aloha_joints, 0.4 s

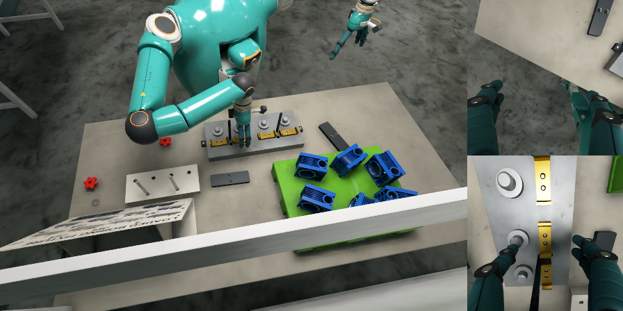R joints 78 56 -66 132 82 -91 114, 324 -127 87, 0 0 -100, 92 -39 0, 88, tips 0 -53 151, 12 52 151, -12 52 151. L joints 88 113 -68 130 -70 86 -51, 306 380 221, 0 1 -100, 1 -100 -1, 126, tips 0 75 145, 12 -74 147, -12 -74 147. Torso joints 471. Base. Camera 749 -436 822, -42 27 -87, 56 83 -1
[1.535, 1.972, -1.180, 2.272, -1.220, 1.503, -0.890, 1.00, 0.000, 0.075, 0.145, 0.012, -0.074, 0.147, -0.012, -0.074, 0.147, 1.365, 0.981, -1.156, 2.299, 1.433, -1.593, 1.996, 0.70, 0.000, -0.053, 0.151, 0.012, 0.052, 0.151, -0.012, 0.052, 0.151, 0.471, 0.000, 0.000, 0.000]

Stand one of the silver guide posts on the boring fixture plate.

[1.535, 1.972, -1.180, 2.272, -1.220, 1.503, -0.890, 1.00, 0.000, 0.075, 0.145, 0.012, -0.074, 0.147, -0.012, -0.074, 0.147, 1.365, 0.981, -1.156, 2.300, 1.433, -1.593, 1.997, 1.00, 0.000, -0.075, 0.146, 0.012, 0.074, 0.146, -0.012, 0.074, 0.146, 0.471, 0.000, 0.000, 0.000]
